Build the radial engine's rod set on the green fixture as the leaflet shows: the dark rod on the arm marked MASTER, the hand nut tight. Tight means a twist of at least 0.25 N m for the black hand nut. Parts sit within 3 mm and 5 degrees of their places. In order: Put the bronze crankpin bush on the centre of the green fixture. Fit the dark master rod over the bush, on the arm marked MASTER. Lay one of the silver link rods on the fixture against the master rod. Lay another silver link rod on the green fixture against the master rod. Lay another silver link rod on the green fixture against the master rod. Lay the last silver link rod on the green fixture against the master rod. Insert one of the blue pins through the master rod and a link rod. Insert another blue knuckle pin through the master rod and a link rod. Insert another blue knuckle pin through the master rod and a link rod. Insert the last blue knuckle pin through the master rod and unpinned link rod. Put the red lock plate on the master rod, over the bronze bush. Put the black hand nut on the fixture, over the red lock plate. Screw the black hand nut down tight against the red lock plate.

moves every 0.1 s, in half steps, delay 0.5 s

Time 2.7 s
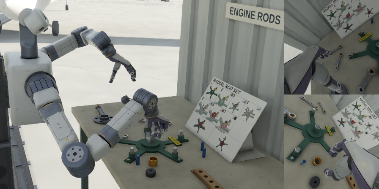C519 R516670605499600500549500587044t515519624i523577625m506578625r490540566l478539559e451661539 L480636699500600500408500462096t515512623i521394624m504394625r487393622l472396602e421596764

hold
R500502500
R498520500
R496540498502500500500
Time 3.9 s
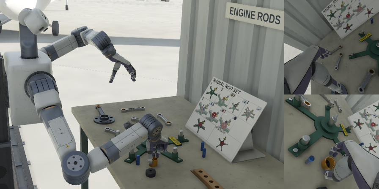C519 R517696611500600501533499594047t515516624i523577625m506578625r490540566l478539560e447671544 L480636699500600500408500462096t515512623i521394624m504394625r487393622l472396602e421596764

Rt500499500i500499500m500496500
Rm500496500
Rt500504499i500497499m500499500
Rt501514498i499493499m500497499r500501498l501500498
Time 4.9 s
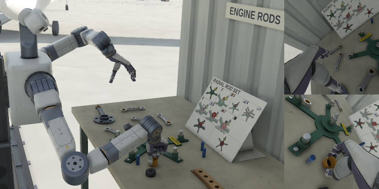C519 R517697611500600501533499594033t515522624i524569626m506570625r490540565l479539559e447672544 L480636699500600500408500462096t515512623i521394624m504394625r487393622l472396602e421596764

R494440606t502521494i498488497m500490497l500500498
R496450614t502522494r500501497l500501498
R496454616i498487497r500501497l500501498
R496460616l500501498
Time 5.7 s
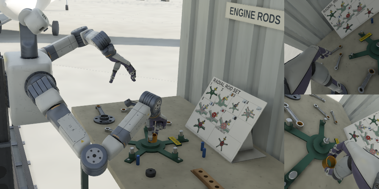C519 R516677634500600500533500594031t515523624i524569625m507570625r490540559l478540553e462669556 L480636699500600500408500462096t515512623i521394624m504394625r487393622l472396602e421596764

R500530506r499501499
R500508500
hold
hold
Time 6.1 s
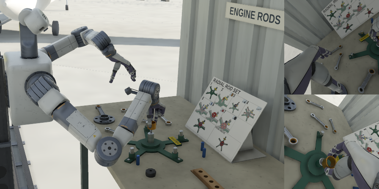C519 R516673654500600500533500594031t515523624i524568626m507570625r490541557l478542551e473669572 L480636699500600500408500462096t515512623i521394624m504394625r487393622l472396602e421596764

R498506498500500502500
R498514498
R498522498500500502500
R498528500
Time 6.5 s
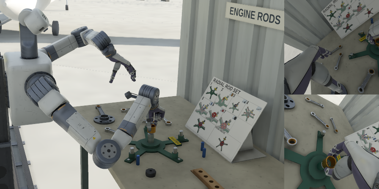C519 R516678656500600501534499594031t515523624i524568626m507569625r490542556l478542551e471673575 L480636698500600500408500462096t515512623i521394624m504394625r487393622l472396602e421596764

R500534500
R500540500
R500542500
R500540500
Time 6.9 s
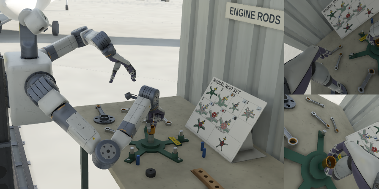C519 R515680656499600501534499594031t515523624i524568626m507569625r489542556l478542551e471673574 L480636699500600500408500462096t515512623i521394624m504394625r487393622l472396602e421596764

R500526500
hold
hold
hold
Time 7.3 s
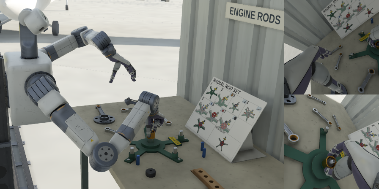C519 R515687656499600501534500594031t515523624i524568626m507569625r489542556l478542551e468675573 L480636699500600500408500462096t515512623i521394624m504394625r487393622l472396602e421596764

Rt501511498i499494499m500495499
Rt500500499i500499500m500499500
Rt500498500i500502500m500502500
Rt500496500i500504500m500504500
Rt500491500i500513499m500511499r500499502l500499501
Rt500491500m500510500r501497503l501497503
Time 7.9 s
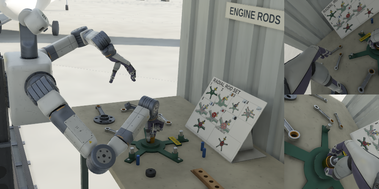C519 R515691656499600501534500594032t515523624i524568626m507570625r489542556l478542551e466677572 L480636699500600500408500462096t515512623i521394624m504394625r487393622l472396602e421596764

Rt500495500i500507499m500506500r500498506l500499504
Rr500499504l501498505
Rt500501500i499499500r500500503l501499506
R500484500r500500502l501499504
R500458500r500500502
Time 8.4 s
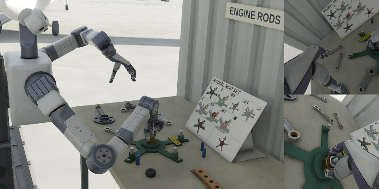C519 R515691656499600501534499594046t515516624i524577626m507577625r490542557l478541551e466677572 L480636699500600500408500462096t515512623i521394624m504394625r487393622l472396602e421596764

R500428500r500500502l500500501
R500410500r500500502l500500501
R500408500r500500502
R500416500r500500502
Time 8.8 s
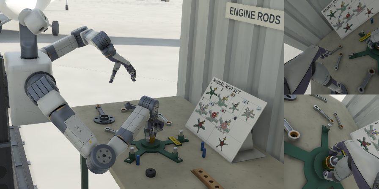C519 R515691656499600501534500594053t515513624i524581625m507580625r490540562l478539556e466677572 L480636699500600500408500462096t515512623i521394624m504394625r487393622l472396602e421596764

R500440500
R500468500
R500492500500500502500
hold
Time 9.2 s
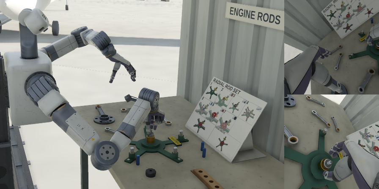C519 R515680656499600501534499594052t515513624i523580625m507580625r490540564l478539559e470673574 L480636699500600500408500462096t515512623i521394624m504394625r487393622l472396602e421596764

hold
B500501501
B500507507
B500519518
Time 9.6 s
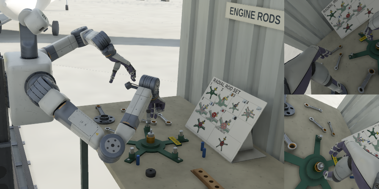C519 R515667656499600501534499594052t515513624i523580625m507580625r490540566l478539559e475667576 L480636699500600500408500462096t515512623i521394624m504394625r487393622l472396602e421596764

B500532532
B501545544
B503555554
B505561560
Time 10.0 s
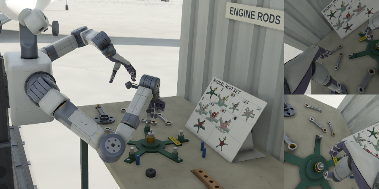C519 R515667656498600501534500594052t515513624i523580625m507580625r490540566l478539559e476667577 L480636699500600500408500462096t515512623i521394624m504394625r487393622l472396602e420596765

B508564563
B511563562
B513558558
B513551552
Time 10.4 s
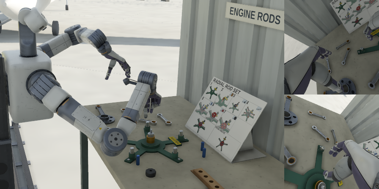C519 R510667678498600501526499597052t515513624i523580625m507580625r490540566l478539559e476667597 L471636718500600501411500454096t515512623i521394624m504394625r487393622l472396602e406596779

B513541543
B510528530
B505514516
hold
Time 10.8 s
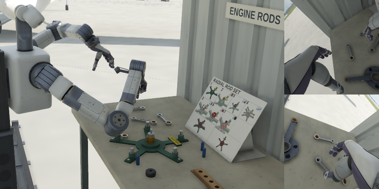C519 R493667729498600500508500600052t515513624i523580625m507580625r490540566l478539559e476667642 L448636761500600500421500439096t515512623i521394624m504394625r487393622l472396602e374596809

hold
hold
hold
hold
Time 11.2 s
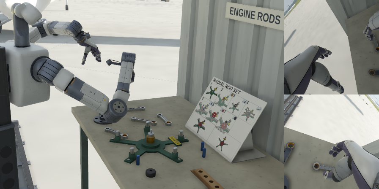C519 R478667764498600499495501600052t515513624i523580625m507580625r490540566l478539559e473667675 L429636790500600499429500430096t515512623i521394624m504394625r487393622l472396602e350596828

hold
hold
hold
R496502494500490500500t500505500i500495500m500490500
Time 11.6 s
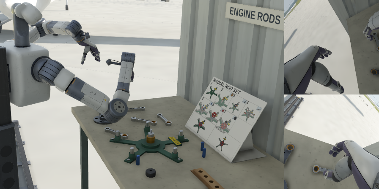C519 R479667764498600500495500600052t515513624i523580625m507580625r490540566l478539559e472667676 L429636790500600500430500429096t515512623i521394624m504394625r487393622l472396602e349596828

R488504491500480500500
R483508485500468500500t500505500m500495500
R481510479500462500500t500504500i500496500m500497500
R481510477500458500500t500504500i500496500
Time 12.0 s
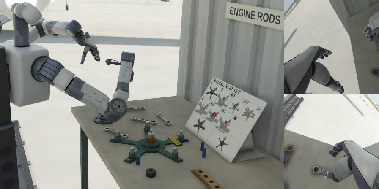C519 R478667765498600500495500600052t515513624i523580625m507580625r490540566l478539559e472667676 L429636791500600500430500429096t515512623i521394624m504394625r487393622l472396602e349596828

R479510477500458500500t500504500i500496500
R479508479500458500500t500501500i500500501m499500500
R479510479500458500500t500505499i500498500m500497499
R479510479500458500500t500502500m499500500
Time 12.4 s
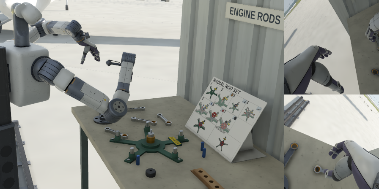C519 R476668763498600500483500599041t515517624i523576625m507572625r490540566l478539559e472668676 L428636791500600500430500429096t515512623i521394624m504394625r487393622l472396602e349596828

R479510477500458500500t500507499i500496499m500496499r500500499
R479508477500458500500t500499500i501500500m500501500r500501500e509486490
R479508479500456500500t500499500e513478487
R479510479500456500500i500501501m500502501r500500501e517470483
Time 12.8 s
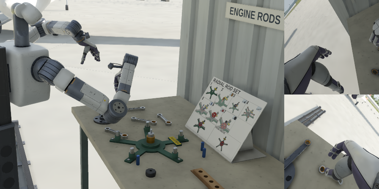C519 R472670759498600499457500590035t515521624i523572625m506570625r490540566l478539559e472668674 L429636791500600500430500429096t515512623i521394624m504394625r487393622l472396602e349596828

R479510479500458500500e513478489
R479510477500458500500e510482493
R479510477500458500500e512478495
R479510477500458500500e512476495
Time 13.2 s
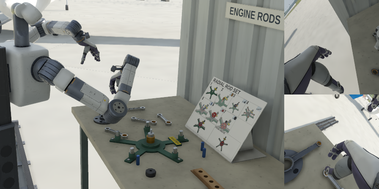C519 R468672755499600499433500574028t515526624i524569625m506568624r490540565l478539559e473667673 L429636791500600500430500429096t515512623i521394624m504394625r487393622l472396602e349596828

R479508479500458500500e514470493
R479508479500458500500e516464495
R479510477500456500500e514468497
R479510477500458500500e512472499
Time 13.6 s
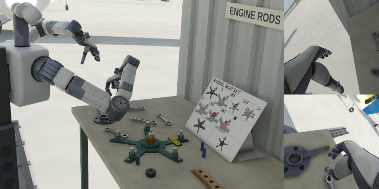C519 R464674750500600499413500549032t515523624i524571626m506570625r490540566l478539559e476661670 L429636791500600500430500429096t515512623i521394624m504394625r487393622l472396602e349596828

R479510477500456502500e510476503
R479510479500458500500e510474503
R479510479500458500500e512468505
R479514479500458500500e510470505
